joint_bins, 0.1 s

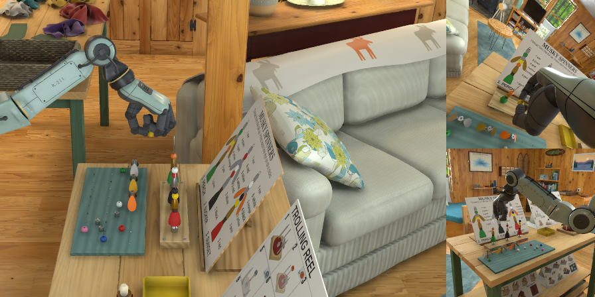R joints 0 31 90 -17 -88 24, 752 -41 1058, -1 0 -100, 88 -48 0, 3, tips 22 39 128, 25 69 131, 8 52 81, -13 50 73. Torso joints 755. Camera 199 -1578 1865, 39 80 -45, 91 -42 5

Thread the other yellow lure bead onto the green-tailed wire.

131 137 115 135 133 119 0 128 128 128 128 128 128 128 128 128 128 128 128 128
